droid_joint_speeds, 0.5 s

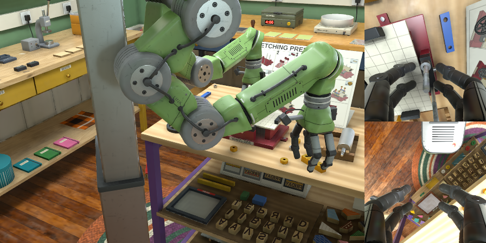R joints -3 -52 81 86 113 156 25, 346 -188 184, 0 0 -100, -3 100 0, 48, tips 18 -32 146, 18 32 147, -18 32 146, -18 -32 147. L joints 32 -14 53 64 139 131 -47, 429 379 89, 5 -9 -99, 86 52 0, 34, tips 19 25 147, 18 -25 146, -18 -24 146, -18 24 147. Torso joints 819. Base. Camera -131 -965 715, 18 88 -43, 98 -21 -4

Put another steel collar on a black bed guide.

[0.00, 0.00, 0.00, 0.00, 0.00, 0.00, 0.00, 0.62, 0.000, 0.000, 0.000, 0.000, 0.000, 0.000, 0.000, 0.000, 0.000, 0.000, 0.000, 0.000, -0.10, -0.06, 0.44, -0.10, -0.37, 0.52, -0.24, 0.65, 0.000, 0.002, 0.000, 0.000, -0.002, 0.000, 0.000, -0.002, 0.000, 0.000, 0.002, 0.000, 0.000, 0.000, 0.000, 0.000]
